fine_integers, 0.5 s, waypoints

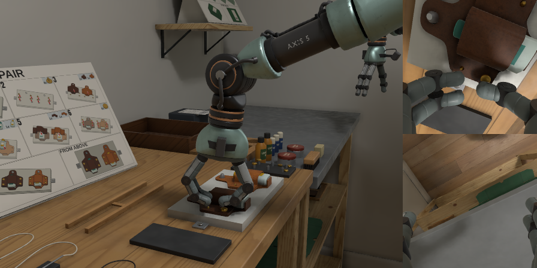R 545 -236 153, 0 0 -100, 0 100 0, 126, tips 0 -75 146, 12 74 147, -12 74 147. L 340 656 35, 9 9 -99, -73 -67 -12, 12, tips 0 16 130, 12 -14 131, -12 -13 131. Base. Camera -194 1120 326, 76 -62 -22, -63 -78 0
54515,-23645,15314,2,-31395,35,12610,0,-7489,14558,1152,7364,14674,-1152,7364,14674,33993,65640,3531,-27747,12117,-677,1202,0,1555,12985,1151,-1375,13105,-1152,-1339,13057,0,0,0

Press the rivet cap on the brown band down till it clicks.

54504,-23656,15321,2,-31388,40,12610,0,-7487,14560,1152,7360,14675,-1151,7360,14675,35528,66605,2097,-26730,11665,-1417,1141,0,1458,12981,1152,-1350,13110,-1151,-1366,13072,6,13,-2
